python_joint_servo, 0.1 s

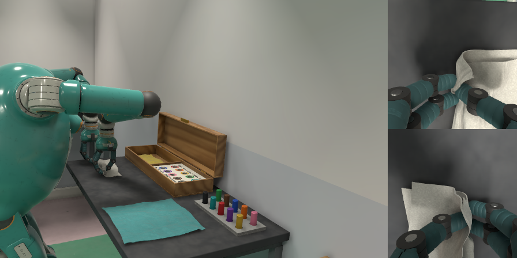R joints 98 25 -91 112 -101 74 109, 307 46 25, 0 1 -100, -100 1 0, 0, tips 0 9 140, 12 24 146, -12 23 146. L joints 88 74 -98 142 -112 67 91, 280 211 24, 0 -1 -100, 100 0 0, 0, tips 0 12 142, 12 -3 142, -12 1 146. Torso joints 460. Base. Camera -88 -1377 508, 49 85 -19, 87 -48 6
right.servo_j([1.718, 0.435, -1.585, 1.953, -1.755, 1.295, 1.908])
right.gripper.move(0.000)
right.move_thumb(0.000, 0.009, 0.140)
right.move_index(0.012, 0.024, 0.146)
right.move_middle(-0.012, 0.023, 0.146)
left.servo_j([1.534, 1.296, -1.711, 2.479, -1.954, 1.166, 1.583])
left.gripper.move(0.000)
left.move_thumb(0.000, 0.012, 0.142)
left.move_index(0.012, -0.003, 0.142)
left.move_middle(-0.012, 0.001, 0.146)
torso.move(0.460)
base.move(0.000, 0.000, 0.000)

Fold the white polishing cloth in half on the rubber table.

right.servo_j([1.719, 0.435, -1.585, 1.958, -1.755, 1.296, 1.913])
right.move_thumb(0.000, 0.003, 0.140)
right.move_index(0.012, 0.015, 0.144)
right.move_middle(-0.012, 0.013, 0.143)
left.servo_j([1.535, 1.296, -1.710, 2.478, -1.952, 1.167, 1.582])
left.move_thumb(0.000, 0.007, 0.140)
left.move_index(0.012, -0.008, 0.143)
left.move_middle(-0.012, 0.000, 0.143)
